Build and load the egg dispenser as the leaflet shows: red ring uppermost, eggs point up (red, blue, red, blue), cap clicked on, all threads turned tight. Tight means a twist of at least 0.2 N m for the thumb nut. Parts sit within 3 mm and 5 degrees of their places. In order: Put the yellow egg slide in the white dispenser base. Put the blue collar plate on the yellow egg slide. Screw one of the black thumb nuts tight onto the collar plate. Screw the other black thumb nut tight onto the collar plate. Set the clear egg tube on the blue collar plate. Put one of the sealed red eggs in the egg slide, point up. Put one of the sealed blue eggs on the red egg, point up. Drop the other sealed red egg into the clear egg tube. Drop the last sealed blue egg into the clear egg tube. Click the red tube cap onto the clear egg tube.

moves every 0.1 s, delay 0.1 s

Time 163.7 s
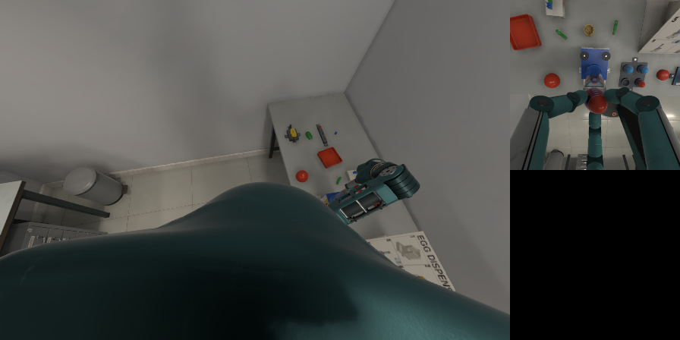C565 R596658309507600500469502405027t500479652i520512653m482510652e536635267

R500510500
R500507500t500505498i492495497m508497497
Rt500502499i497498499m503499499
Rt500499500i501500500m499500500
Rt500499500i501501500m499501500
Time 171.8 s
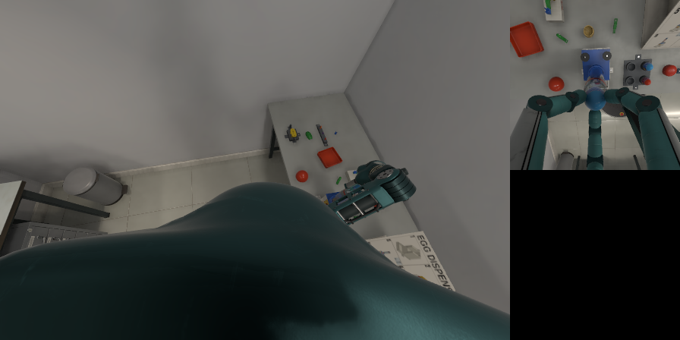C565 R596659309506600503461505408025t500478652i520512652m485509651e534636266

R500511500i492492496
R500507500t500505498i494494497m503498498
R500503500t500502499i498498499m501499499
Rt500499500i501500500m499500500
Rt500499500i501501500
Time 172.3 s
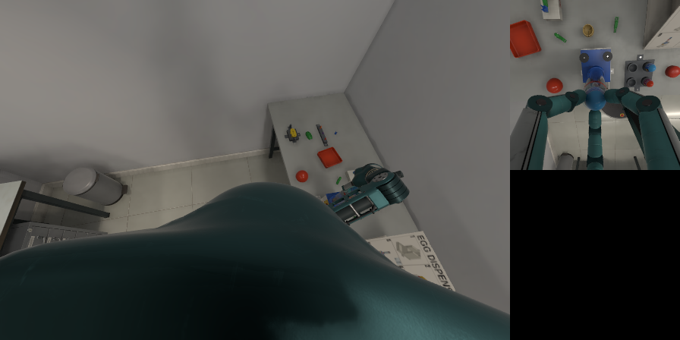C565 R596663309507600503461506408027t500477652i521512652m484509651e533637266

Rt500498500i501501500m498501500
Rt500498500i502501500m498501500
Rt500495500i504502500m494504501
Rm493504501
Rm494504501
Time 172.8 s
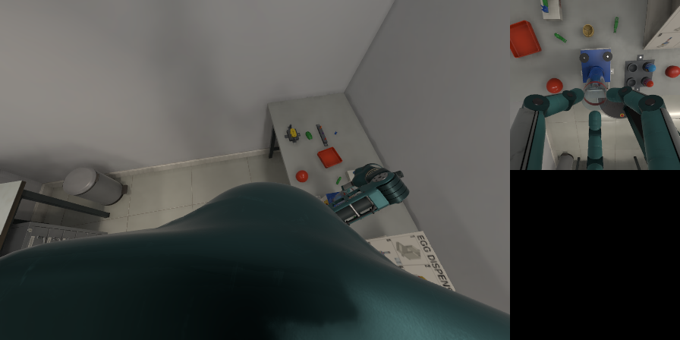C565 R596663309507600503461506408038t500472652i525514652m479512651e533637265

Rm496502501
Rt500499500
hold
Rm499501500
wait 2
R500497500
R499492498500499499500t500497500i503502500m497502500
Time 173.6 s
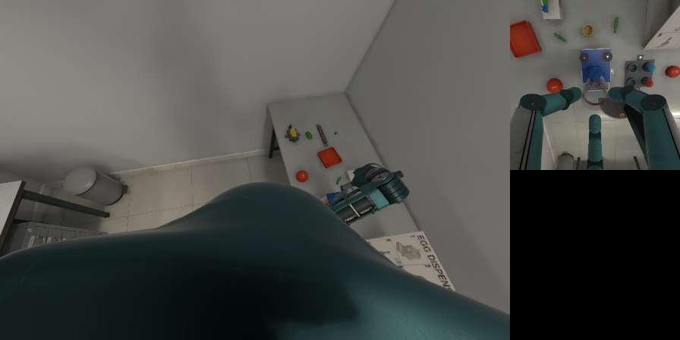C565 R596662309507600503461506408043t500470652i526515652m474515652e533637266

R495485487499494496500
R491483473498487492500t500497500
R487498459496481488500
R484518451495478486500
R484534451493478486500
